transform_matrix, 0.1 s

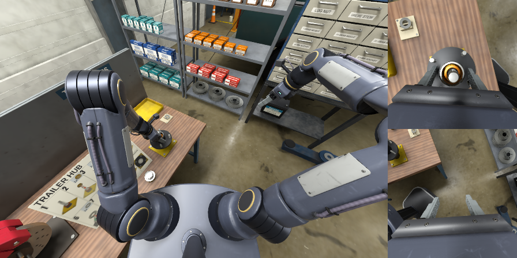R 503 -337 359, 26 25 -93, 69 -72 0, 66. L 459 207 106, 24 -29 -92, -76 -65 0, 74. Base. Head 0 55. Camera 45 -1 779, 57 0 -82, 0 -100 0
right matrix: 0.674 0.690 0.263 0.503 0.642 -0.724 0.254 -0.337 0.365 -0.003 -0.931 0.359; gripper: 0.066
left matrix: 0.597 -0.764 0.244 0.459 -0.705 -0.645 -0.294 0.207 0.382 0.003 -0.924 0.106; gripper: 0.074
base: 0.000 0.000 0.000
head: 0.001 0.958

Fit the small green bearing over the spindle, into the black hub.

right matrix: 0.674 0.690 0.263 0.503 0.641 -0.724 0.254 -0.337 0.366 -0.002 -0.931 0.360
left matrix: 0.598 -0.764 0.244 0.457 -0.705 -0.645 -0.294 0.209 0.381 0.004 -0.924 0.118
